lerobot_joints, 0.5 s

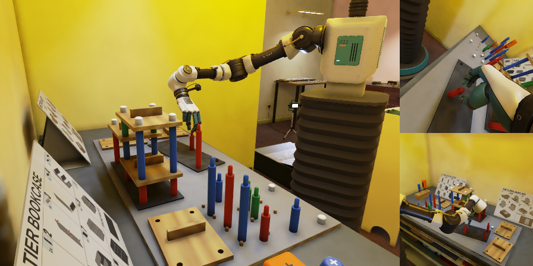R joints 10 64 73 100 -86 -86, 370 -532 121, 4 1 -100, 36 93 2, 27, tips 15 27 124, 25 68 125, 5 69 125, -10 41 59, -21 40 53. Torso joints 447. Base. Camera 1281 143 450, -79 -54 -30, -57 82 1
{"j1.pos": 9.5, "j2.pos": 63.8, "j3.pos": 72.8, "j4.pos": 100.1, "j5.pos": -85.9, "j6.pos": -85.5, "grip.pos": 28, "thumb_x.pos": 15.2, "thumb_y.pos": 26.6, "thumb_z.pos": 124.2, "index_x.pos": 24.9, "index_y.pos": 67.6, "index_z.pos": 124.7, "middle_x.pos": 5.4, "middle_y.pos": 68.8, "middle_z.pos": 125.1, "ring_x.pos": -9.9, "ring_y.pos": 41.4, "ring_z.pos": 58.7, "little_x.pos": -21.3, "little_y.pos": 39.8, "little_z.pos": 52.9, "t1.pos": 447.4, "forward.pos": 0.0, "left.pos": 0.0, "turn_left.pos": 0.0}

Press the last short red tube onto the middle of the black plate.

{"j1.pos": 10.3, "j2.pos": 66.6, "j3.pos": 84.0, "j4.pos": 96.6, "j5.pos": -79.8, "j6.pos": -61.1, "grip.pos": 32, "thumb_x.pos": 15.2, "thumb_y.pos": 24.4, "thumb_z.pos": 124.2, "index_x.pos": 23.9, "index_y.pos": 69.6, "index_z.pos": 124.7, "middle_x.pos": 6.2, "middle_y.pos": 70.1, "middle_z.pos": 124.7, "ring_x.pos": -9.9, "ring_y.pos": 41.0, "ring_z.pos": 65.2, "little_x.pos": -20.7, "little_y.pos": 38.9, "little_z.pos": 58.7, "t1.pos": 447.4, "forward.pos": 0.1, "left.pos": 0.0, "turn_left.pos": 0.0}
